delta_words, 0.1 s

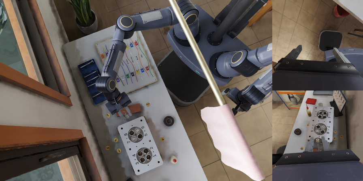R -46 1126 85, 39 73 -56, -82 0 -57, 26. L 496 1151 160, 0 100 0, -72 0 69, 110. Base. Camera 1365, 0 98 19, 100 0 0

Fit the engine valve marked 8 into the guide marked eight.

R right 8 up 11 near 33 tipnear 5 cw 7 tipright 3 close 26 L right 0 tipaway 0 B500500500
